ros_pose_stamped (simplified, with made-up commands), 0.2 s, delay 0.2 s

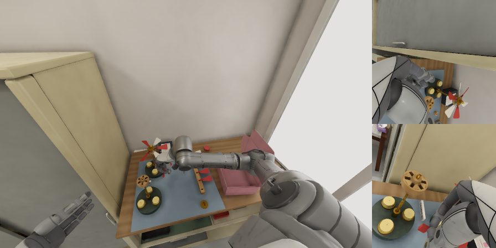R 538 -176 1033, -5 2 -100, 79 61 -2, 0, tips 18 42 123, 19 57 124, 7 48 68, -11 46 60. L 466 114 1212, 54 -84 -1, -45 -30 84, 104, tips 9 10 133, 25 -112 135, 6 -113 135, -11 -113 131. Base. Camera 129 -49 1626, 69 -45 -56, -55 -84 0
right_pose: {position: {x: 0.5378, y: -0.1765, z: 1.0328}, orientation: {x: -0.443, y: -0.896, z: 0.000, w: 0.026}}
right_gripper: {position: 0.0000}
right_thumb: {thumb_x: 0.0182, thumb_y: 0.0417, thumb_z: 0.1227}
right_index: {index_x: 0.0193, index_y: 0.0575, index_z: 0.1241}
right_middle: {middle_x: 0.0074, middle_y: 0.0479, middle_z: 0.0679}
right_ring: {ring_x: -0.0107, ring_y: 0.0461, ring_z: 0.0598}
left_pose: {position: {x: 0.4658, y: 0.1135, z: 1.2123}, orientation: {x: 0.712, y: -0.003, z: 0.380, w: 0.591}}
left_gripper: {position: 0.1037}
left_thumb: {thumb_x: 0.0088, thumb_y: 0.0099, thumb_z: 0.1331}
left_index: {index_x: 0.0249, index_y: -0.1125, index_z: 0.1348}
left_middle: {middle_x: 0.0065, middle_y: -0.1125, middle_z: 0.1353}
left_ring: {ring_x: -0.0114, ring_y: -0.1133, ring_z: 0.1313}
base: {forward: 0.0000, left: 0.0000, turn_left: 0.000}

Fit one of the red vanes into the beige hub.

right_pose: {position: {x: 0.5705, y: -0.1179, z: 1.0621}, orientation: {x: -0.307, y: -0.951, z: -0.002, w: 0.033}}
right_gripper: {position: 0.0005}
right_thumb: {thumb_x: 0.0192, thumb_y: 0.0508, thumb_z: 0.1196}
right_index: {index_x: 0.0208, index_y: 0.0494, index_z: 0.1197}
right_middle: {middle_x: 0.0074, middle_y: 0.0479, middle_z: 0.0678}
right_ring: {ring_x: -0.0107, ring_y: 0.0462, ring_z: 0.0597}
left_pose: {position: {x: 0.4654, y: 0.1135, z: 1.2124}, orientation: {x: 0.712, y: -0.003, z: 0.380, w: 0.591}}
base: {forward: 0.0000, left: -0.0001, turn_left: 0.000}
